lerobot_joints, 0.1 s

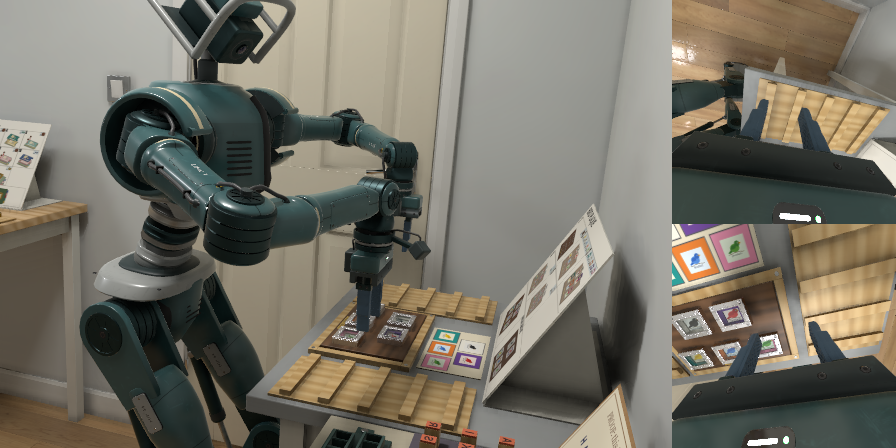R joints 73 38 -82 111 -103 92 -108, 410 -124 884, 1 1 -100, 0 -100 -1, 66. L joints 87 73 -94 125 -96 85 -37, 358 296 906, 0 1 -100, 100 1 0, 43. Torso joints 379. Base. Camera 648 -1158 1282, -28 93 -22, 95 30 6
{"right_j1.pos": 73.3, "right_j2.pos": 38.1, "right_j3.pos": -81.9, "right_j4.pos": 111.2, "right_j5.pos": -103.4, "right_j6.pos": 91.9, "right_j7.pos": -108.0, "right_grip.pos": 60, "left_j1.pos": 86.6, "left_j2.pos": 72.8, "left_j3.pos": -94.4, "left_j4.pos": 124.9, "left_j5.pos": -95.6, "left_j6.pos": 84.5, "left_j7.pos": -37.2, "left_grip.pos": 39, "t1.pos": 379.0, "forward.pos": 0.0, "left.pos": 0.0, "turn_left.pos": 0.0}

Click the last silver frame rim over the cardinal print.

{"right_j1.pos": 73.0, "right_j2.pos": 48.3, "right_j3.pos": -80.7, "right_j4.pos": 117.4, "right_j5.pos": -101.8, "right_j6.pos": 91.6, "right_j7.pos": -111.8, "right_grip.pos": 60, "left_j1.pos": 86.6, "left_j2.pos": 72.7, "left_j3.pos": -94.4, "left_j4.pos": 124.9, "left_j5.pos": -95.6, "left_j6.pos": 84.6, "left_j7.pos": -37.1, "left_grip.pos": 39, "t1.pos": 379.0, "forward.pos": 0.0, "left.pos": 0.1, "turn_left.pos": 0.0}
